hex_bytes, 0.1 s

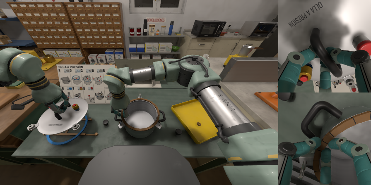R -92 444 303, 0 100 0, 99 0 16, 12, tips 0 -15 147, 11 9 147, -9 8 146. L -375 371 278, 0 100 0, -100 0 1, 0, tips 0 9 144, 5 -1 144, -4 -1 144. Base. Head 0 42. Camera 569, 0 68 74, 100 0 0

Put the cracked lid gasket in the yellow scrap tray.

8007FE7F4800800800FFC800800800800800800800800800800800800800800800A6F800800800800800800800800800800800800800800
